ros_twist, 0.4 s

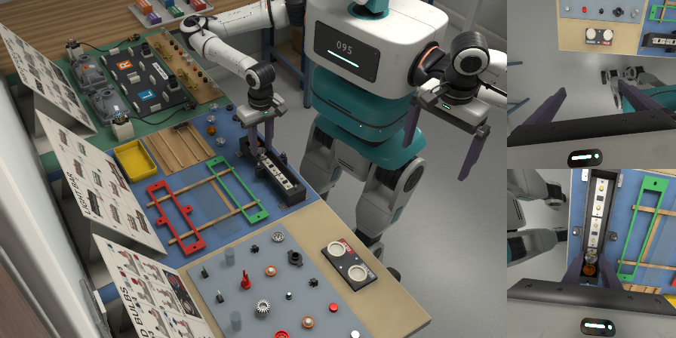R 306 -139 888, 0 0 -100, 98 -21 0, 38. L 241 339 1143, 0 0 -100, 0 -100 0, 128. Base. Camera 1039 650 1908, -46 -52 -72, -73 68 -2

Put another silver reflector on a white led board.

right_twist: {linear: {x: 0.007, y: -0.031, z: 0.045}, angular: {x: 0.00, y: 0.00, z: 0.22}}
right_gripper: {position: 0.042}
left_twist: {linear: {x: 0.000, y: 0.000, z: 0.000}, angular: {x: 0.00, y: 0.00, z: 0.00}}
left_gripper: {position: 0.128}
cmd_vel: {linear: {x: 0.000, y: 0.000}, angular: {z: 0.000}}
